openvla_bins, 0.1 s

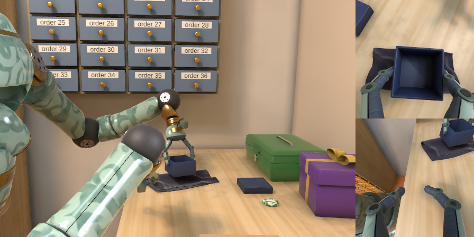R -79 128 621, -16 50 85, 98 -3 20, 26, tips 0 -18 96, 0 18 97. L 9 111 816, 20 93 -31, -90 6 -43, 57, tips 0 39 96, 0 -29 97. Camera 299, 1 -99 -16

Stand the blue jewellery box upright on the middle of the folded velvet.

128 128 128 128 128 128 79 128 128 128 128 128 128 130 133 130 128 128 128 129 128 128 128 128 128 128
